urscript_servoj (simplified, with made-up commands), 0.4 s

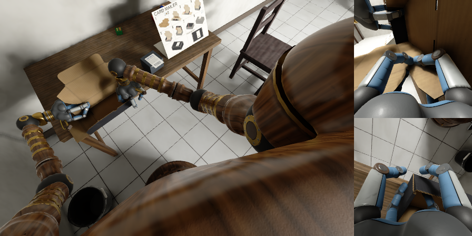R joints 20 35 -62 89 32 -105 -36, 653 -22 826, 0 0 -100, 13 99 0, 53, tips 0 -36 179, 37 0 179, 0 36 179, -36 -1 178. L joints 36 29 -25 60 82 -91 -56, 746 230 853, 20 -92 -34, -66 13 -74, 6, tips 0 13 169, 9 1 167, -3 -13 169, -11 -2 169. Torso joints 411. Base. Camera 89 -27 1633, 37 -20 -91, -47 -88 0
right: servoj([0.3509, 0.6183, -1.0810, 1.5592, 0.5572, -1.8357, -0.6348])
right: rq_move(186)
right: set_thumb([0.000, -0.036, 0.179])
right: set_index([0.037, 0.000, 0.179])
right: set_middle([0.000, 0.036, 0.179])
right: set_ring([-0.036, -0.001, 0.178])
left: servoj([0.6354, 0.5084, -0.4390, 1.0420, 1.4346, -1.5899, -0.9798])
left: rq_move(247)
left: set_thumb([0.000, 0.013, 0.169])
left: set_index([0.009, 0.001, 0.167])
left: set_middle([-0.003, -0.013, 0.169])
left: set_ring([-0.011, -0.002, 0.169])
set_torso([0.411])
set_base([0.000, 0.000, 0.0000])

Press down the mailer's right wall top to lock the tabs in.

right: servoj([0.3229, 0.6028, -1.0222, 1.5926, 0.5337, -1.8894, -0.4446])
right: rq_move(195)
right: set_index([0.035, 0.000, 0.179])
right: set_middle([0.000, 0.034, 0.178])
right: set_ring([-0.035, 0.000, 0.178])
left: servoj([0.6305, 0.5099, -0.4427, 1.0268, 1.4311, -1.5901, -0.9873])
left: rq_move(255)
left: set_thumb([0.000, 0.006, 0.164])
left: set_index([-0.004, 0.000, 0.158])
left: set_middle([0.000, 0.005, 0.157])
left: set_ring([0.006, 0.000, 0.156])
